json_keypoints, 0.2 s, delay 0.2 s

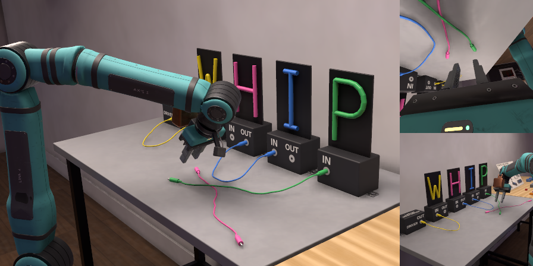R 488 -165 83, -23 59 -78, -93 -36 0, 31. Camera 108 -1462 579, 29 91 -30, 94 -32 -6
{"arm": {"points": [515.7, -235.4, 176.4, 512.2, -155.4, 83.4, 464.6, -174.0, 83.3]}}

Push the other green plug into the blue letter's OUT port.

{"arm": {"points": [484.0, -216.8, 133.0, 484.4, -137.2, 39.6, 435.9, -153.5, 39.5]}}
